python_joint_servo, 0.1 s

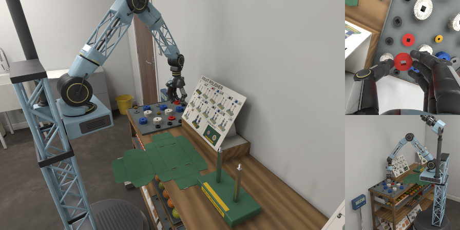R joints 0 39 11 106 -12 36 -82, 703 93 145, 0 0 -100, -19 98 0, 46, tips 0 -33 176, 30 27 177, 0 36 179, -30 27 177. Torso joints 630. Base. Camera -86 -1053 740, 48 75 -45, 83 -56 -5
arm.servo_j([0.004, 0.685, 0.194, 1.847, -0.215, 0.627, -1.438])
arm.gripper.move(0.046)
arm.move_thumb(0.000, -0.033, 0.176)
arm.move_index(0.030, 0.027, 0.177)
arm.move_middle(0.000, 0.036, 0.179)
arm.move_ring(-0.030, 0.027, 0.177)
torso.move(0.630)
base.move(0.000, 0.000, 0.000)

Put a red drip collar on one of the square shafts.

arm.servo_j([0.079, 0.630, 0.193, 1.910, -0.205, 0.626, -1.470])
arm.gripper.move(0.031)
arm.move_thumb(0.000, -0.025, 0.174)
arm.move_middle(0.000, 0.025, 0.177)
